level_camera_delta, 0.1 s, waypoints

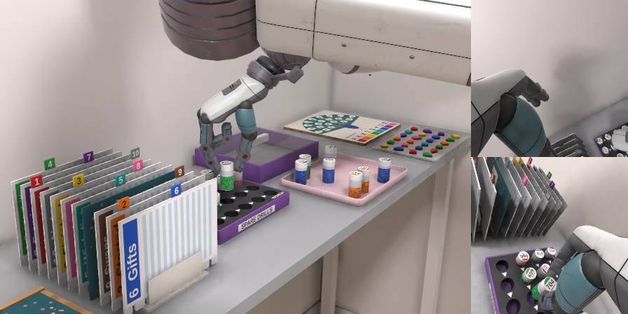R -17 418 1164, 1 100 0, -99 1 -11, 10, tips 22 36 153, 24 77 154, 9 56 78. L -92 1 1068, 0 100 0, 82 0 -57, 119, tips 22 14 152, 30 -130 154, 6 -130 154. Camera 1325, 0 33 94, 100 0 0

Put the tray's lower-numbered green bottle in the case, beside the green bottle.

R502522502500500501490t502516496i503485495m500500500 L502499501
